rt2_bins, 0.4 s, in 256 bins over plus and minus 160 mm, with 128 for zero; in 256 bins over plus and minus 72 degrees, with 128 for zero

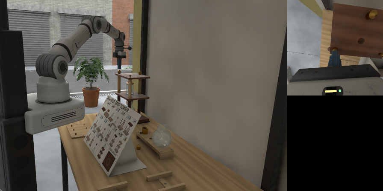R 741 194 1102, 0 0 -100, -24 -97 0, 0. Base. Camera -578 -984 1293, 79 57 -22, 59 -81 3

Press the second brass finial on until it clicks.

0 128 128 124 128 128 128 255 128 128 128
